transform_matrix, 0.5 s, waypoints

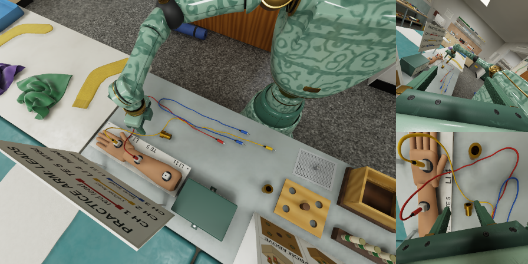R 430 -596 119, 4 -5 -100, -100 -3 -3, 55. L 496 118 417, -17 -98 -7, -89 12 44, 110. Base. Camera 656 -313 737, -36 -12 -93, -24 97 -3
right matrix: 0.026 -0.999 0.035 0.430 -0.998 -0.028 -0.048 -0.596 0.049 -0.034 -0.998 0.119; gripper: 0.055
left matrix: 0.421 -0.891 -0.170 0.496 -0.136 0.123 -0.983 0.118 0.897 0.437 -0.070 0.417; gripper: 0.110
base: 0.000 0.000 0.000

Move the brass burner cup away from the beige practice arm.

right matrix: -0.103 -0.994 0.041 0.412 -0.950 0.111 0.293 -0.571 -0.296 -0.009 -0.955 0.091
left matrix: 0.421 -0.891 -0.170 0.496 -0.136 0.124 -0.983 0.118 0.897 0.437 -0.070 0.417
